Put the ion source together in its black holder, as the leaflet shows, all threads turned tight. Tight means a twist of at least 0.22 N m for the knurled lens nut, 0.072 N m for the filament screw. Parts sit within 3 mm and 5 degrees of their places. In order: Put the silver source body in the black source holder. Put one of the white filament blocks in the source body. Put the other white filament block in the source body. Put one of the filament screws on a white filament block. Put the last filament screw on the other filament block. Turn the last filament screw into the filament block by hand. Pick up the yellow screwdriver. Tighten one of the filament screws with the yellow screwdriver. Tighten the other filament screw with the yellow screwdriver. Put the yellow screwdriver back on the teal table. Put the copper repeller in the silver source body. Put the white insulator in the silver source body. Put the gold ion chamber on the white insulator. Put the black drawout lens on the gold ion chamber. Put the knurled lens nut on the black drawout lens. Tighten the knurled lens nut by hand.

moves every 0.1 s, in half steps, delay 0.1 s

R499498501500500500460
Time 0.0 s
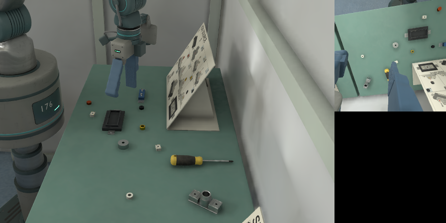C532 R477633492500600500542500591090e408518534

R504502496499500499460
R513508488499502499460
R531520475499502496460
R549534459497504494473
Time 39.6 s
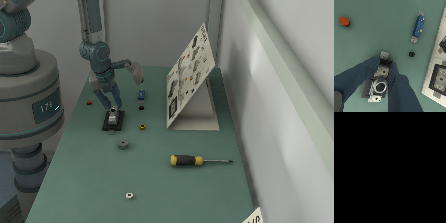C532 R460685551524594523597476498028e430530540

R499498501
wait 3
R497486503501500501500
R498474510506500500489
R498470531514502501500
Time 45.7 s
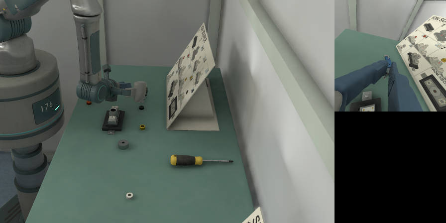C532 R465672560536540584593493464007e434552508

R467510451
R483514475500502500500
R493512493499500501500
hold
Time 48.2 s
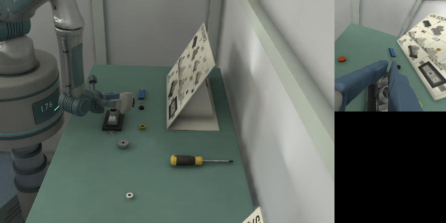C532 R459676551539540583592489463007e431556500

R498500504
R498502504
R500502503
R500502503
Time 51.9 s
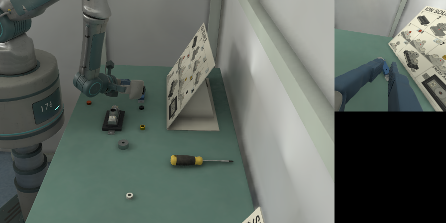C532 R474676579555541573582491443017e447556525

R543518585503520500500
R534532571503516500500
R520534544503512500500
R509526519
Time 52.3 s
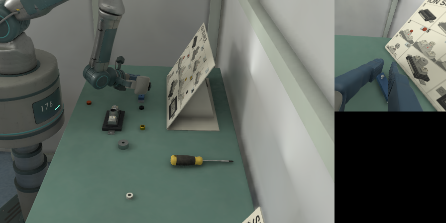C532 R483681595563540566574493433017e456561549

R500514503
R499508499
hold
hold
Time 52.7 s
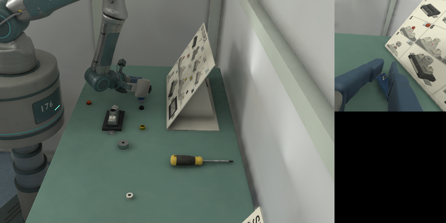C532 R483684596565540565573493432017e458566553

R497498500
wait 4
R497498497
hold
hold
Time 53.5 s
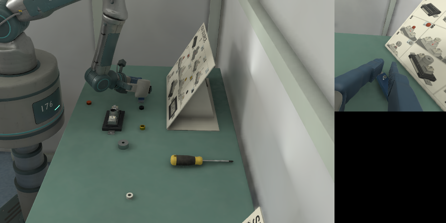C532 R483685596564540565573493432017e459566553

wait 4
R499504501
R500512500
R500516500
R499514499
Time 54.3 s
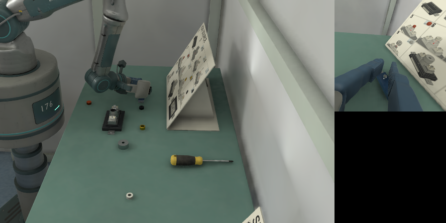C532 R484686596564540565573493432017e459567553

R496508501
R496504501
hold
hold
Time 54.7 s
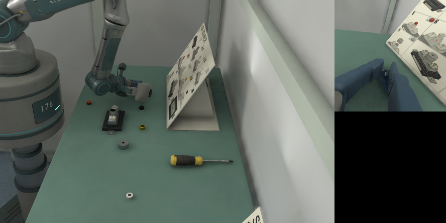C532 R484688596564540565573493432017e460570553

R497498500500500500483
hold
hold
hold
hold
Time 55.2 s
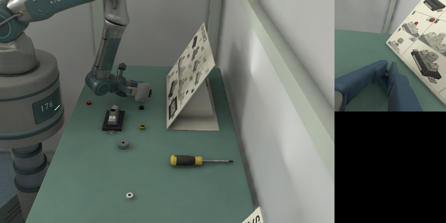C532 R483689596564540565573493432008e460570553

hold
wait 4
R497484500
R497466497
R495438491
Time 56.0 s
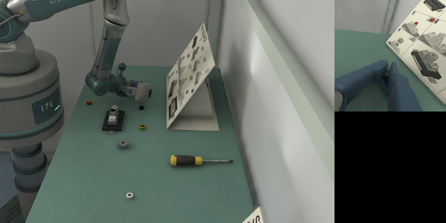C532 R483688596564540565573493432007e460570553

R491420478500498500500
R481420452500496500500
R472434426500494500500
R464460406501492499500
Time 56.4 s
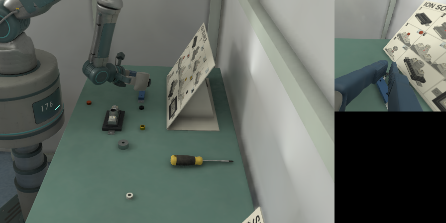C532 R482674592564541566574493433007e452555548

R460480399501490499500
R461492396500490500500
R461494396500490500500
R459496397500492500500
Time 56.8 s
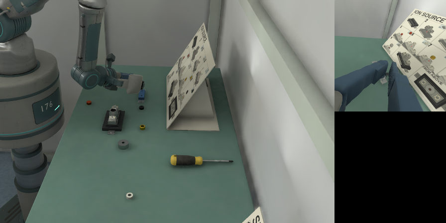C532 R475669572560540569577493437007e442549525

R458496396500492500500
R461496396499492501500
R461500396499490501500
R463512404500490500500
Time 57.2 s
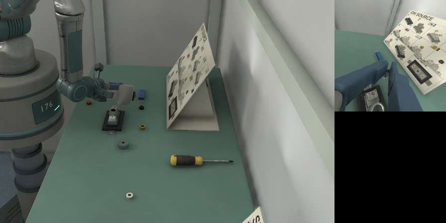C532 R467668551556540573581493441007e429548506

R468524416500492500500
R479528446
R490526477
R497518497
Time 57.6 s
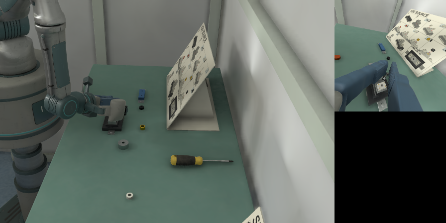C532 R460672534552540575584493446007e420552493

R500510500
hold
R499500501
hold
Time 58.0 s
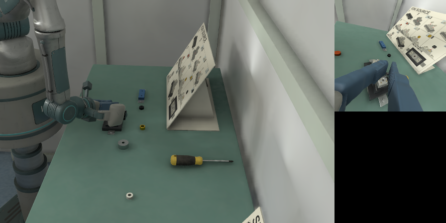C532 R460675533552540575584493446007e421555491

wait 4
R500500506
hold
hold
hold
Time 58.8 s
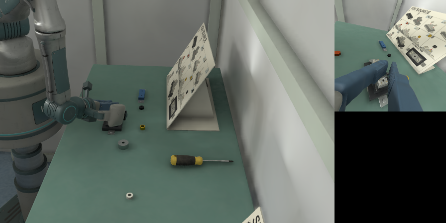C532 R460675534552540575584493446007e421555491

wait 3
R499500501499500499500
R497502503497500497500
R496502501496500496500
R496502501
hold
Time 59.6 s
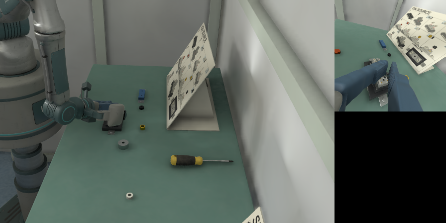C532 R460676534553540575584490446007e421555491

R499500501499500499500
hold
hold
hold
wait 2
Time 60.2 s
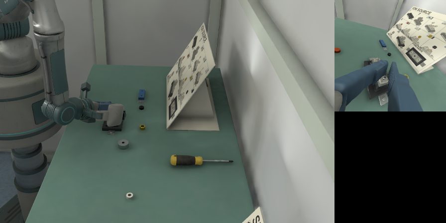C532 R460676533553540574583489446007e421556491

R500500503
R500502503
R501502504
R501502504
R500502503
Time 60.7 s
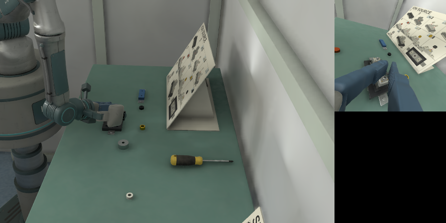C532 R460677534553540574584489446007e421556490

R500502503
R500502503
R501502504
R500502503
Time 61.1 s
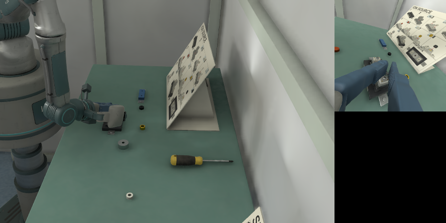C532 R460677534553540574583489446007e421557490

R499502501
hold
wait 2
R500502503
R499504501
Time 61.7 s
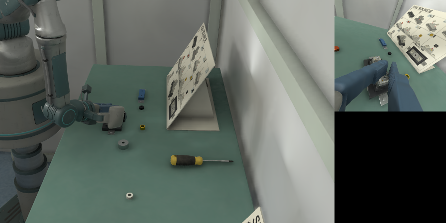C532 R460678534553540574583489446007e422558490

R499506501
R499504501
R498504504
hold
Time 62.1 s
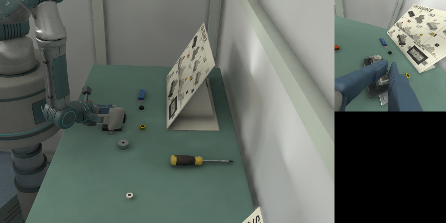C532 R460679534553540574583489446007e422559489

R499500501
hold
hold
hold
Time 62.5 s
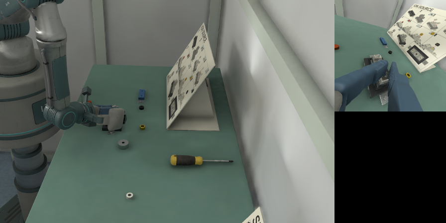C532 R460680534553540574583489446007e422560489

R500498503500500500510
R500498503500500500506
hold
hold
hold
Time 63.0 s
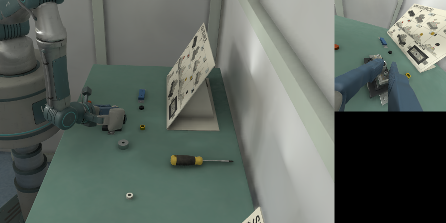C532 R460680534553540575583489446014e422560489

R501496501
hold
hold
hold
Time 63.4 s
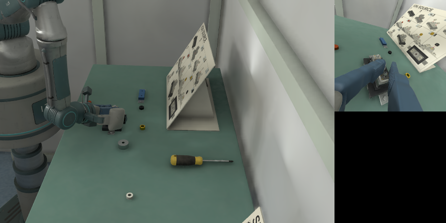C532 R460680533553540575584489446014e422559489

hold
R500500503494500503500
R498502504491500505486
R498500504491500505500
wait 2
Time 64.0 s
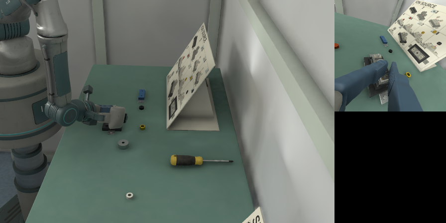C532 R460680534552545573584489446008e422557491

hold
hold
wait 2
R499494501509500486500
R497492500518500476500
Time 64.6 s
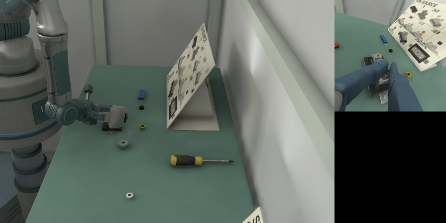C532 R460680534552545572584489446007e422557491

R496494498517500480500
R497496500
hold
hold
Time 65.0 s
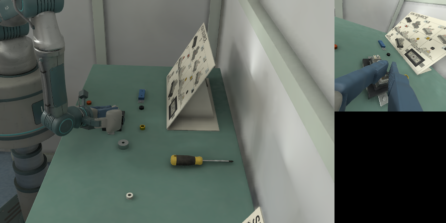C532 R460679533556532576582485445007e422564486

hold
hold
R499498501500500494500
R497496503499500490500
R497498503
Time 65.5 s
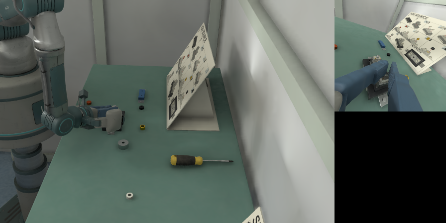C532 R460679533557531576582484445007e422564486

R500500503
R500502503
R500502503
hold
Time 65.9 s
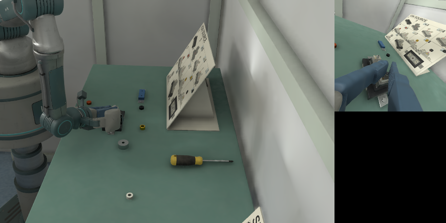C532 R459679533558530576582481445007e422566485

hold
R500500503503500503500
R501500501505500506500
hold
hold
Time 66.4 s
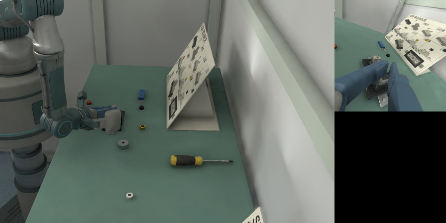C532 R460679533557529577582484445007e422566485

R500500503499500501500
hold
hold
R500500503500500500510
